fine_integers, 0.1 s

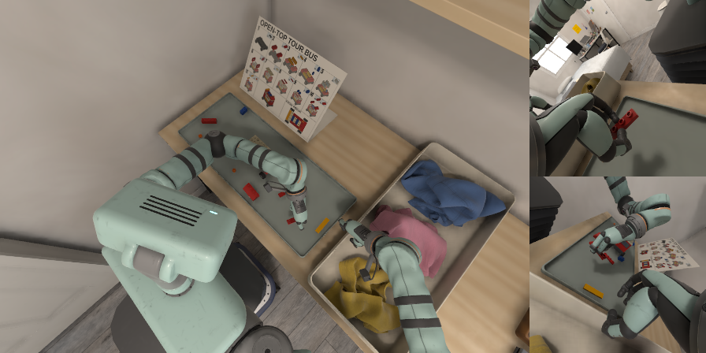R 476 -202 118, 1 3 -100, 24 97 3, 15, tips 14 20 90, 14 58 92, 5 37 63. L 412 -58 70, -1 -2 -100, 40 92 -2, 5, tips 15 -26 90, 15 -50 91, 5 -38 53. Base. Camera 227 -146 897, 24 31 -92, 72 -69 -4
47619,-20164,11791,3718,31157,470,1463,1373,2023,9038,1413,5842,9166,521,3651,6264,41200,-5778,7029,-6412,-30746,359,520,1480,-2613,9011,1509,-5029,9124,535,-3757,5259,0,0,0

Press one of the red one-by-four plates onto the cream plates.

47622,-20186,11772,3721,31158,459,1447,1374,2080,9062,1356,5822,9179,522,3626,6266,42026,-3779,8080,-3845,-31180,347,0,1551,-3294,8744,1611,-4351,8792,535,-3759,5249,-1,3,1
